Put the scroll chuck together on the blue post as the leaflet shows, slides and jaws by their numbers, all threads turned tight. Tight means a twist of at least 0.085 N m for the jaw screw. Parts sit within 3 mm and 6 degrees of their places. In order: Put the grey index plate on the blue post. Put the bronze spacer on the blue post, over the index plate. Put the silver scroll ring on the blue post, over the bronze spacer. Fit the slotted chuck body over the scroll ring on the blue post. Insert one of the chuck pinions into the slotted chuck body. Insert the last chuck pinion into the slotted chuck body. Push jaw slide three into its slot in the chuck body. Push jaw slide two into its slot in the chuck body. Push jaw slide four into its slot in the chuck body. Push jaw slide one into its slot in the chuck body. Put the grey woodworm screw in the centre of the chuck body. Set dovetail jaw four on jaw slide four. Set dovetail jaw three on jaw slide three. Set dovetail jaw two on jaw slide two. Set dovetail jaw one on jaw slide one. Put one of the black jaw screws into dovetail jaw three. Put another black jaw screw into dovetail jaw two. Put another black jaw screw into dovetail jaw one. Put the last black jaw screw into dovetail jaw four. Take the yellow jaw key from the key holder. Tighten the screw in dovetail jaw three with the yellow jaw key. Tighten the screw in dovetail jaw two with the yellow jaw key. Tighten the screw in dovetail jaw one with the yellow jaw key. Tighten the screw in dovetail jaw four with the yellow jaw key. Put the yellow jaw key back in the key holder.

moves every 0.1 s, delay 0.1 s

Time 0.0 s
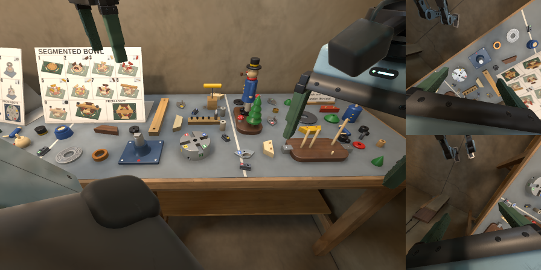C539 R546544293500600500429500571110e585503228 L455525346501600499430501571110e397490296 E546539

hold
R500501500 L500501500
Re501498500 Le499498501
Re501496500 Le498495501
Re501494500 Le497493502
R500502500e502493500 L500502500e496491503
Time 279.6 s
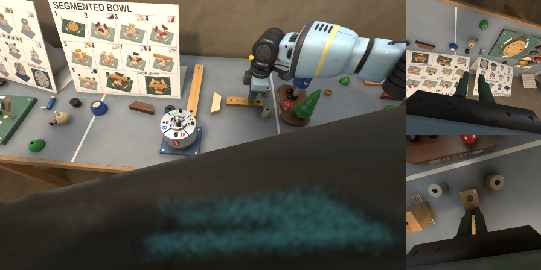C561 R547626362500600500492500400009e606553316 L383558312485582556402480503021e362526209 E485560

R487449493500492500500
R475452486500484500500
R463461480499477500500
R454473475499472499500
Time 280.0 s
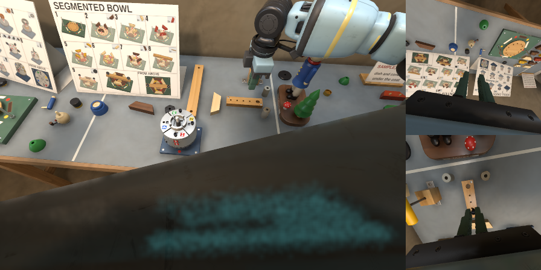C561 R539606358500600500509500400009e603546319 L383558312485582556402480503021e362526210 E485560

R448483472500469500500e469492515
R447489471500467500500e465493515
R447490472500467501500e462495514
R446490471500467501500e458496512
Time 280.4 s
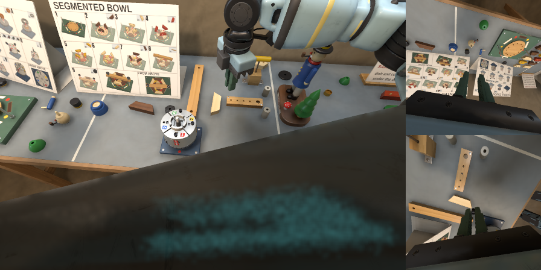C561 R517599346501600500554499416009e588543325 L383558312485582556402480503021e362526209 E485560

R446490471500467501500e455495510
R447490471500467500500
R448492471499468500500
R448493472499469500500
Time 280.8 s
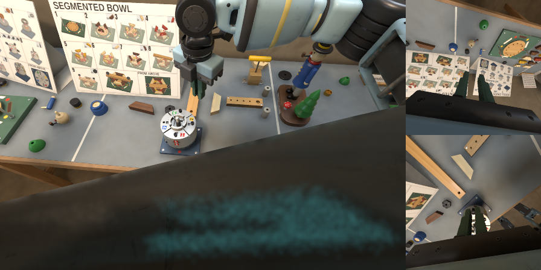C561 R494594333501600500587499452009e568541328 L383558312485582556402480503021e362526209 E485560

R452497474500471501500
R464510480500477501500
R477521488500485501500e478509497
R489523495e489509498
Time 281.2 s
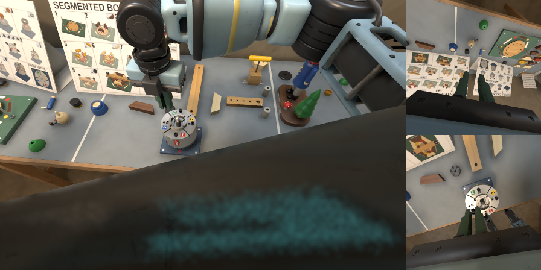C560 R476596323501600499599499488009e552543327 L383558312485582556402480503021e362526209 E485560

R497516499500498500500
R500509499
hold
R500500500
